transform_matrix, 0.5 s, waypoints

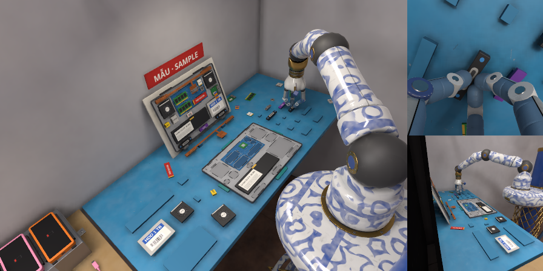R 470 -469 28, 0 0 -100, 100 0 0, 4, tips 0 -13 146, 5 5 146, -8 5 146. Base. Camera 40 474 775, 56 -49 -67, -73 -67 -12
matrix: 0.003 1.000 0.002 0.470 1.000 -0.003 -0.001 -0.469 -0.001 0.002 -1.000 0.028; gripper: 0.004; thumb: 0.000 -0.013 0.146; index: 0.005 0.005 0.146; middle: -0.008 0.005 0.146
base: 0.000 0.000 0.000

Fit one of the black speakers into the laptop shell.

matrix: 0.003 1.000 0.002 0.465 1.000 -0.003 -0.002 -0.461 -0.002 0.002 -1.000 0.042; gripper: 0.000; thumb: 0.000 -0.009 0.145; index: 0.002 0.001 0.144; middle: -0.004 0.003 0.144
